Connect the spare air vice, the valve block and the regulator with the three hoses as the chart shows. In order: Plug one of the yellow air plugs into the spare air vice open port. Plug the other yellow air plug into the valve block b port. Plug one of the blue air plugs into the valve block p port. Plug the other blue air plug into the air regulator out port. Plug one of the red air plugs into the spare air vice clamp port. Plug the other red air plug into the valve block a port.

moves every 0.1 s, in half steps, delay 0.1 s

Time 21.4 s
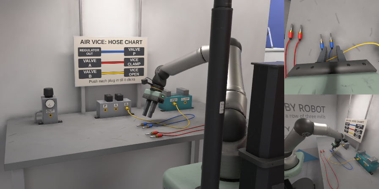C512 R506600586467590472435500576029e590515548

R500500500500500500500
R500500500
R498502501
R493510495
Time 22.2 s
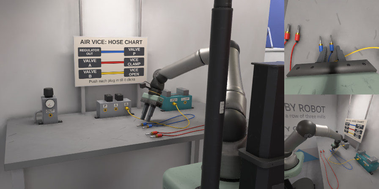C512 R503606584467590472435500576029e588517550

R492522493
R495510496
hold
R500500500
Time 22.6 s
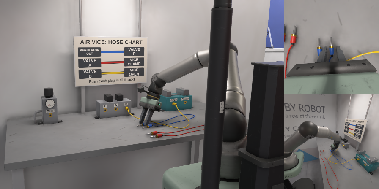C512 R502609582467590472435500576029e587518551

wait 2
R504500503
R505500506500502500500
R505500504
hold
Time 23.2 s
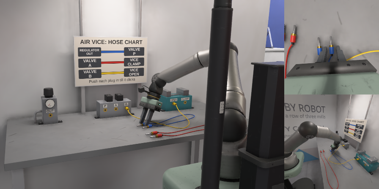C512 R502609583467590472435500576029e588518551

hold
R500500500500500500471
hold
hold
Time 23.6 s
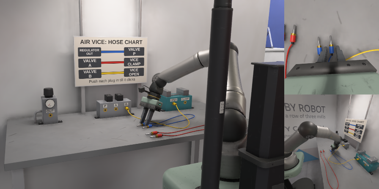C512 R503609583467590472435500576014e588518551

hold
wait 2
R498482501499504498500
R494464501500512496500
R481448503502530490500
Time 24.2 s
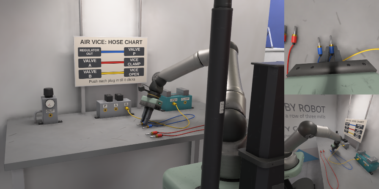C512 R502605583467591473439501579014e587515549

R466444504503546487500
R454448506503556485500
R446460509503562485500
R443474511505564488500
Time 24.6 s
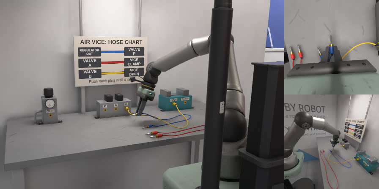C512 R493594585470595488475504597014e575503539

R445482510507564492500
R445490510506566495500
R444496513505566497500
R444500518506566499500
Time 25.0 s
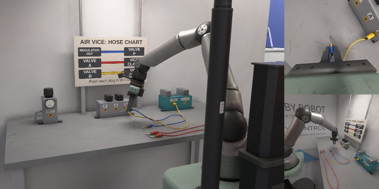C512 R480592587473596507524500597014e561498532

R446504517508566503500
R444508518509566504500
R446512521510564506500
R447520525509560509500
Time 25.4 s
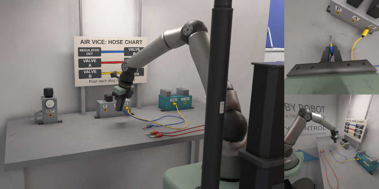C512 R468593591478594525568496574014e545499526

R452522529510554511500
R460522532508544512500
R469522532507534510500e457526504
R479516529505524506500e471522510
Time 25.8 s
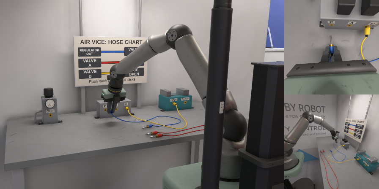C512 R459598598481591537589499546014e533504525

R485510523504514503500e480518510
R496504513e489510505
R498502505e496504502
hold
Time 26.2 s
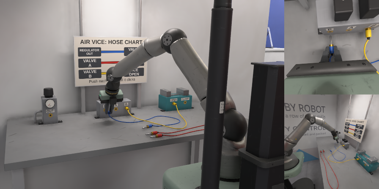C512 R457599601483590540591500541014e530506527

hold
R498500505
R497500511
R494502514
R494500514
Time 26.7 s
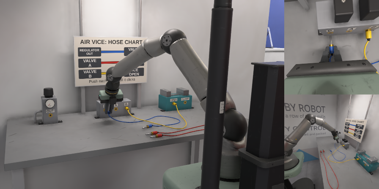C512 R456599603483590540591500541014e529507528

R493500517
R492500520
R490500521
R490500521
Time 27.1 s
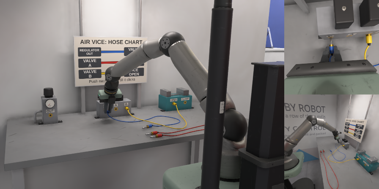C512 R455600606483590540591500541014e528510530

R490500523501500502500
R490500521
R488500524
R490500523
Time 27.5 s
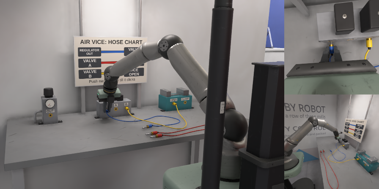C512 R453599610483591539592500540014e527513533

R492500515
hold
hold
R497500504
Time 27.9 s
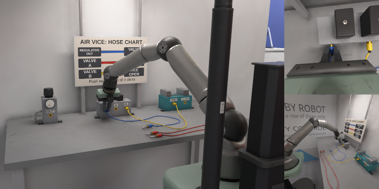C512 R453599611483591539592500540014e527514533

R501500497
hold
hold
R501500497500500500515
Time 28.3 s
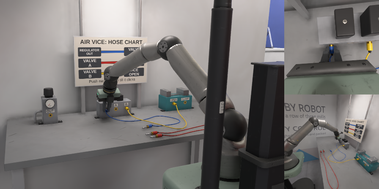C512 R453600611482590540591500540014e527513533

hold
hold
hold
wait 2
R507488492
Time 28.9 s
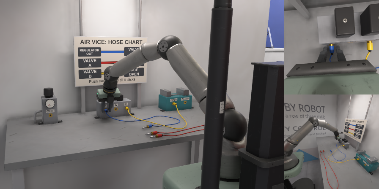C512 R453600610482590540591500540029e527513533

R517476485500498500500
R532470475497492499500
R547472469495482496500
R567474464493466495500
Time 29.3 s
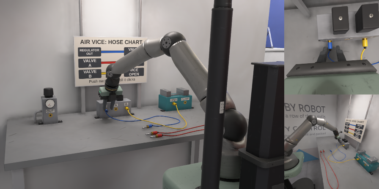C512 R458595606481591538590500545029e534505529

R580480459490450494500
R583488460491440496500
R575494462492436497500
R569498467491436500500
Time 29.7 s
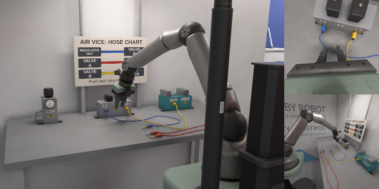C512 R475591598473593524566500575029e555498530

R568500470492436502500
R568504470494434505500
R566504471496434509500
R566506471497436511500e596524525
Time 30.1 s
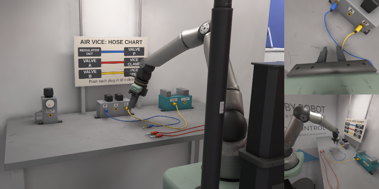C512 R490591591464593505523504597029e574499534

R567510468498438514500
R569514469499440516500
R569516469500444518500
R561522469501452515500
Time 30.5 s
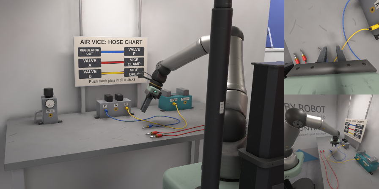C512 R505593584456589486477504597029e595506538

R548528471500464513500
R525528478501476511500
R511524486501484506500
R501514493
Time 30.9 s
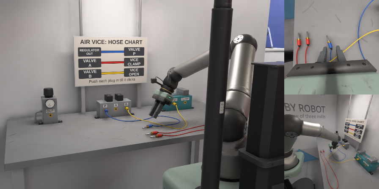C512 R513599579453585476454500589029e604512541

hold
hold
R495510498500492500500
R489522497500482500500
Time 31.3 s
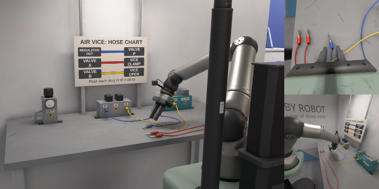C512 R513600578453585474451500587029e604513542

R487528496500474500500
R489528492500472500500
R488526490500480500500
R488522490
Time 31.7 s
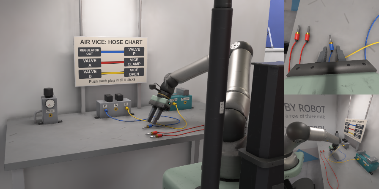C512 R511606577459584466436500577029e601520548

R493512495
R499504498
hold
hold
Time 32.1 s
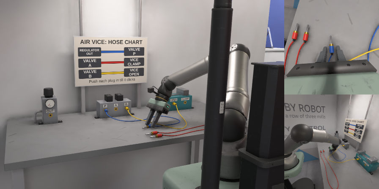C512 R509609576459584465435500576029e600520549

R500500500500500500471
hold
hold
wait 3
R495482498499502498500
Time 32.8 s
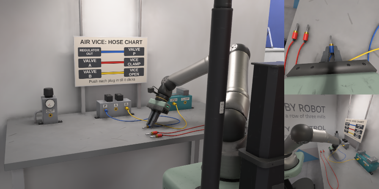C512 R509609576459584465435500576013e600520549

R485464497499506498500
R458448492500516496500
R431442488498526492500
R407450485499536489500
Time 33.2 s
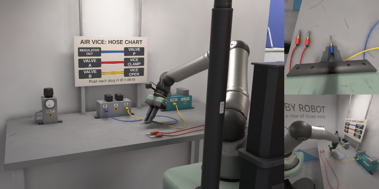C512 R503600575459585468442502581013e593512545

R393462485499544489500
R385470482500550491500
R383478482500556491500
R384484483499560494500
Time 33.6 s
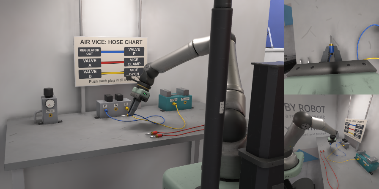C512 R479592571457589482473506596013e573502538

R382490484498562496500
R383494486499564498500
R381498487498566501500
R382500489499566503500
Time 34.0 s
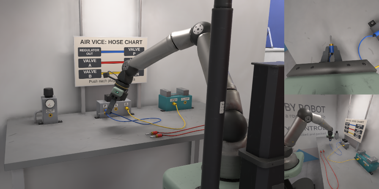C512 R453590567456590501520508598013e549498528

R382504493498564505500
R380508494498562510500
R381512496499562512500
R382516498500558513500
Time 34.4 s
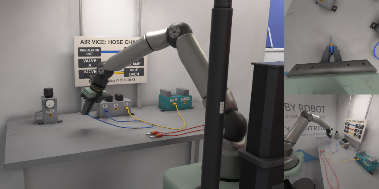C512 R427591565457588520563513577013e524503517

R385520503502552513500e392562461
R395524514502542513500e406574474
R409528520501534511500
R431526524500524509500
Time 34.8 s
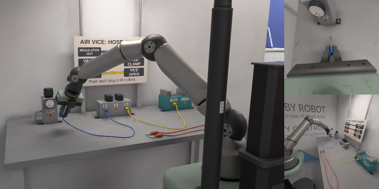C512 R403595566459584535584521550013e504518510

R452522529501516506500
R472516532502510504500
R483510529501506502500
R493504517
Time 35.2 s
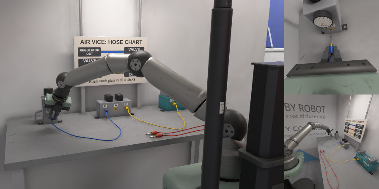C512 R393599571460582540588524540013e497529512

hold
hold
hold
R500502509501502502500
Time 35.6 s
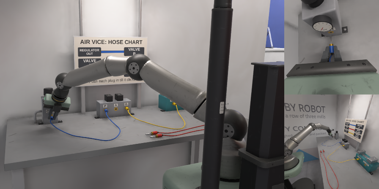C512 R393599573460582540589524540013e496530512

R497502515503502501500
R495502516
R494500514
R495498516
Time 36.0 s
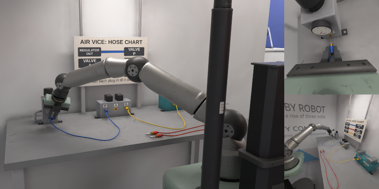C512 R392599576460582542589524539013e495533513

R492500520
R490500521
R490500523
R488500524
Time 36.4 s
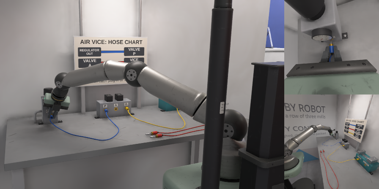C512 R390599580460582541589524539013e494539516

R490500523
R490502528
R491502522
R495500516
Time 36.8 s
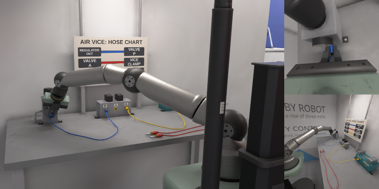C512 R389599582460582541589524539013e493544518

hold
hold
R498500505
R500500500
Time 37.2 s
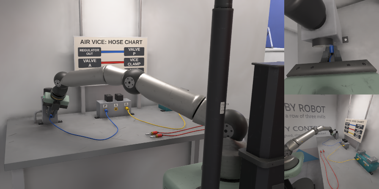C512 R389599582460582541589524539013e493544518

R502500499
R502500499
hold
hold
R502500499500500500515
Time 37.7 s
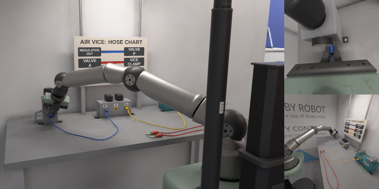C512 R389599582459581541589524539013e493542518

hold
hold
hold
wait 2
R511490495
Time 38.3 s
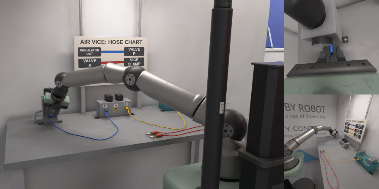C512 R389599582459581541589524539028e493541517

R525482487
R542474481502496499500
R561478478500492496500
R582478476499486494500
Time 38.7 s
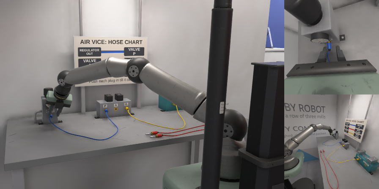C512 R396595579459581541588523541028e501526515

R601480473500478491500
R610486473500470487500
R612490474501464484500
R613494476502458486500
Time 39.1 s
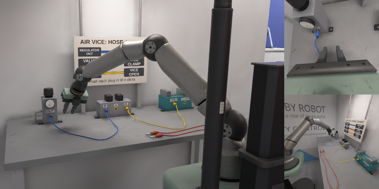C512 R418592573458584534580517557028e519506515

R613494476502456486500
R612496478502454486500
R612498477500450487500
R614500477501446488500
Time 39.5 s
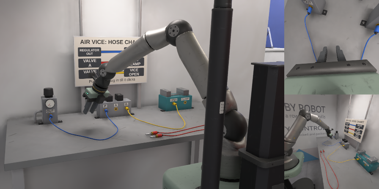C512 R443591568458588522558508581028e541495519

R612502478502446490500
R615502479500446491500e602486520
R615504479501446493500e601492518
R613504480501446497500
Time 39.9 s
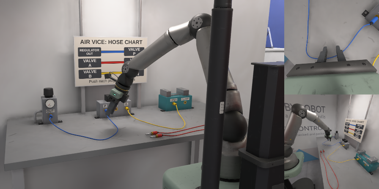C512 R468591564458591507522503597028e563491522

R612506478501448497500
R614508482500450500500
R612510481499452503500
R610512482499458503500
